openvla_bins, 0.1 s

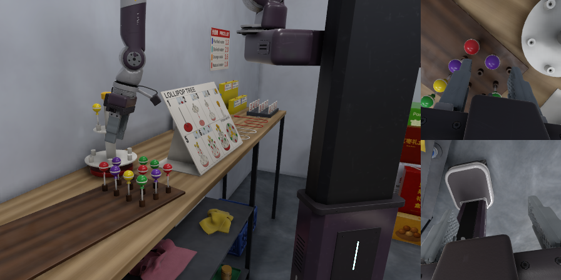R 499 -260 1213, -3 96 28, 98 -4 22, 94. L -271 -10 882, -27 94 20, 8 -18 98, 50. Base. Camera 401, 3 -96 -28

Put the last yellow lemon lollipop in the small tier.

128 128 128 128 128 128 255 138 140 117 129 88 126 135 128 128 128
